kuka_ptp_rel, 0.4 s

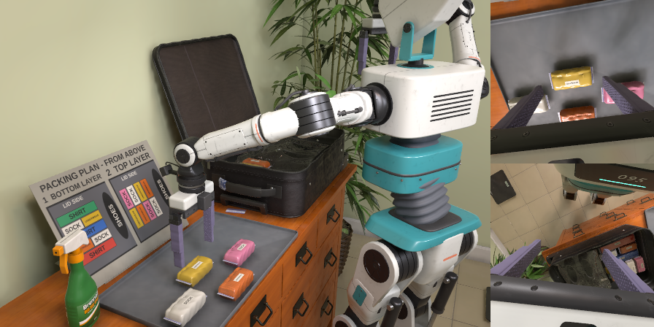R joints 143 28 -92 102 141 -101 78, 294 -85 452, 0 0 -100, 0 100 0, 128. L joints 72 124 -97 91 -79 68 -4, 114 688 89, 0 0 -100, 53 -85 0, 124. Torso joints 387. Base. Camera -805 1087 687, 81 -48 -35, -51 -86 0

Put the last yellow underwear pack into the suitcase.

R: PTP_REL {A1 0.00, A2 -0.09, A3 0.00, A4 -0.11, A5 0.01, A6 -0.03, A7 -0.01}
L: PTP_REL {A1 1.20, A2 -1.12, A3 -3.10, A4 -0.79, A5 -0.52, A6 -2.11, A7 0.04}
